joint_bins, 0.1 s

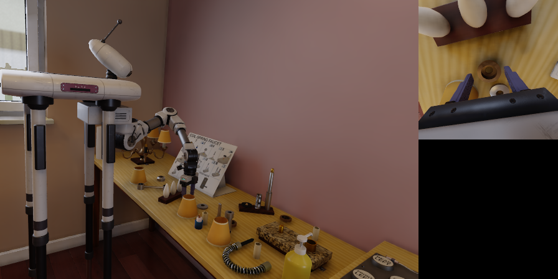R joints -26 109 110 132 89 63 -35, 532 -201 49, 1 0 -100, 92 38 1, 69. Torso joints 667. Base. Camera -281 -1355 637, 61 77 -19, 79 -61 9

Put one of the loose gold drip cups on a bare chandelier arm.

130 126 130 126 130 127 127 160 128 128 128 128
